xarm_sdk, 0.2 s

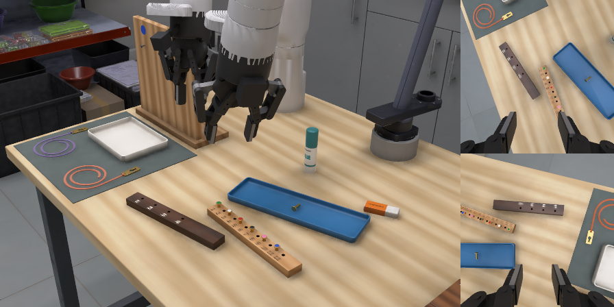R 436 -115 195, 15 18 -97, 43 -90 -10, 38. L 476 97 220, 3 -27 -96, -96 25 -10, 53. Camera 867 750 592, -45 -75 -48, -86 52 -1
right.set_servo_cartesian([436.0, -115.1, 195.2, -174.1, -12.1, 24.3])
right.set_gripper_position(376)
left.set_servo_cartesian([476.0, 97.5, 220.2, -174.2, -14.5, -105.8])
left.set_gripper_position(528)

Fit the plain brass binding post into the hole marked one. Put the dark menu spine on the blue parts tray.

right.set_servo_cartesian([399.8, -71.0, 180.1, -172.1, -13.7, 23.3])
right.set_gripper_position(296)
left.set_servo_cartesian([492.4, 69.3, 192.0, -174.7, -18.1, -96.1])
left.set_gripper_position(529)
